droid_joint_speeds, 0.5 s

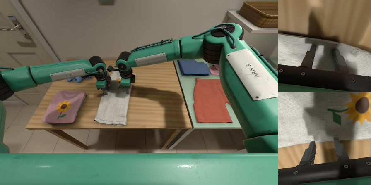R joints 95 4 -114 84 98 -67 -9, 569 69 53, -1 1 -100, 100 -8 -1, 42. L joints 78 42 -95 99 -102 78 144, 585 210 21, 1 0 -100, 100 -7 1, 40. Torso joints 579. Base. Head 0 53. Camera 130 1 602, 60 0 -80, 0 -100 0

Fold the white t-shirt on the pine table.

[-0.05, -0.05, -0.07, 0.01, -0.04, 0.08, 0.12, 0.62, 0.01, 0.06, 0.00, 0.10, -0.01, 0.01, -0.04, 0.63, -0.001, 0.000, 0.000, 0.000, 0.00, 0.00]
